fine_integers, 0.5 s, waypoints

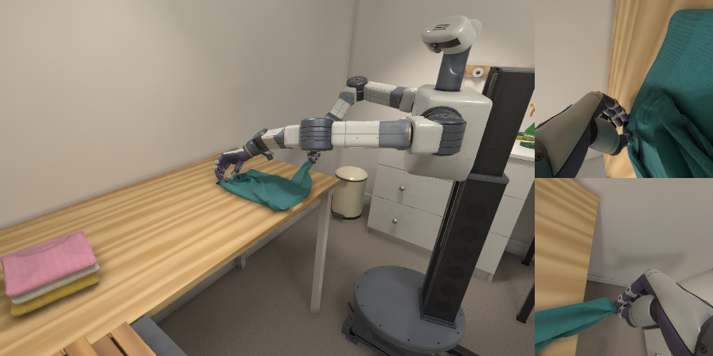R 511 -156 803, 0 0 -100, 71 -70 0, 0, tips 13 39 125, 22 50 126, 3 49 126, -12 47 121, -27 49 109. L 780 193 806, 22 65 -73, -95 32 0, 16, tips 15 -36 122, 21 -68 124, 4 -66 124, -12 -65 122, -27 -68 109. Base. Camera 232 1142 1315, 33 -85 -42, -93 -36 1
51088,-15626,80346,-28962,-12126,-7,0,1336,3933,12465,2230,4995,12559,342,4889,12564,-1236,4687,12140,-2712,4917,10933,78014,19269,80604,-14358,20088,5726,1602,1534,-3607,12247,2076,-6819,12441,394,-6600,12434,-1227,-6525,12154,-2745,-6756,10909,0,0,0

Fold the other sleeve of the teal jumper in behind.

51077,-15632,80351,-28963,-12123,-9,56,1948,7561,10542,1824,2851,11549,489,3864,11981,-1236,4680,12140,-2703,4913,10933,77396,20378,86301,-15481,20906,4894,3177,1534,-2307,12447,2076,-7019,12541,394,-7000,12534,-1227,-7125,12154,-2745,-7256,10909,-4,-1,2
